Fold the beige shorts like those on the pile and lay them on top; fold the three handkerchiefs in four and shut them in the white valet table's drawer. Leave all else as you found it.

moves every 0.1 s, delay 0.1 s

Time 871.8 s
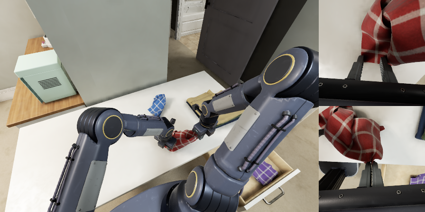C548 R552668343500600499584501554002e564543304 L509694344506599509581500442034e461581304 E474549

L499502499500500500495
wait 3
L499501498
hold
L499502499500500500495
hold
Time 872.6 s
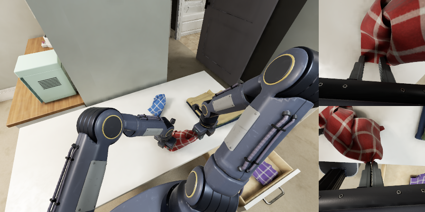C548 R552668343500600499584501554002e564543304 L509694344507599508581500442029e461580304 E474549

hold
hold
L499501499500500500494
hold
L499502498
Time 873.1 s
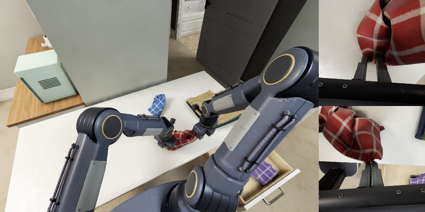C548 R552668343500600499584501554002e564543304 L509694344507599508581499442018e461581304 E474549

hold
L499502498500500501495
hold
L499501499
L499502499
L499502499500500500493
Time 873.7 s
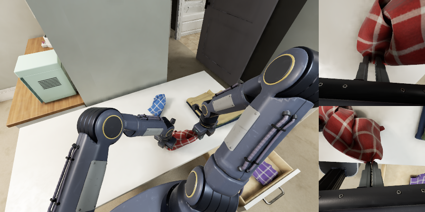C548 R552668343500600499584501554002e564543304 L509694344506599508581500442013e461581304 E474549

L499502499501500500493
L499502499501500500495
hold
L499501499
hold
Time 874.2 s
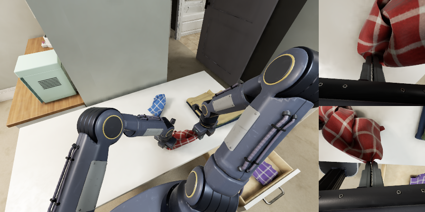C548 R552668343500600499584501554002e564543304 L509694344506599509581500442003e461580304 E474549

hold
L499502498
hold
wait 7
L497495498499502500500
L495488497499504500500
